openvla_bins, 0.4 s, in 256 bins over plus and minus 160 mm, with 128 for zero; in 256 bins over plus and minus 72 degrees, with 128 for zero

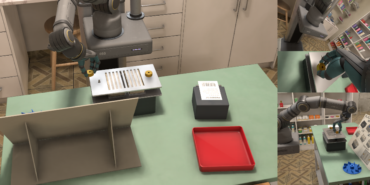R -179 -75 1336, 0 77 63, 66 -48 58, 20, tips 10 23 104, 20 55 105, 4 57 105. Base. Camera 1748, 0 -77 -64

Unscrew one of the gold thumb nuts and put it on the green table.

93 180 163 128 175 167 16 129 128 127 128 128 128 128 128 128 128 128 128
